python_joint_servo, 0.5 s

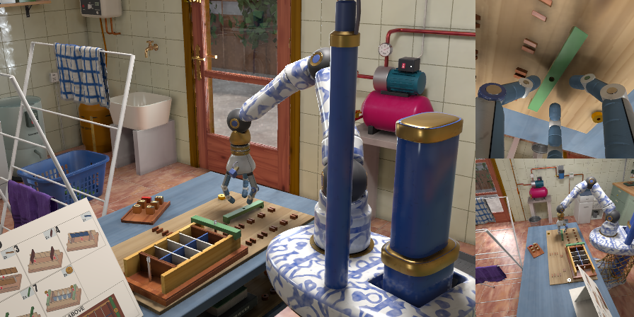R joints 41 41 50 107 -41 52 22, 505 -34 70, -1 -1 -100, 99 11 -1, 45, tips 0 -31 146, 26 16 147, -26 15 146. Torso joints 507. Base. Camera -812 1000 785, 75 -58 -33, -62 -78 -2
arm.servo_j([0.724, 0.724, 0.870, 1.871, -0.719, 0.901, 0.389])
arm.gripper.move(0.045)
arm.move_thumb(0.000, -0.031, 0.146)
arm.move_index(0.026, 0.016, 0.147)
arm.move_middle(-0.026, 0.015, 0.146)
torso.move(0.507)
base.move(0.000, 0.000, 0.000)

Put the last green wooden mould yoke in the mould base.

arm.servo_j([0.710, 0.735, 0.853, 1.874, -0.732, 0.882, 0.402])
arm.move_index(0.026, 0.015, 0.147)
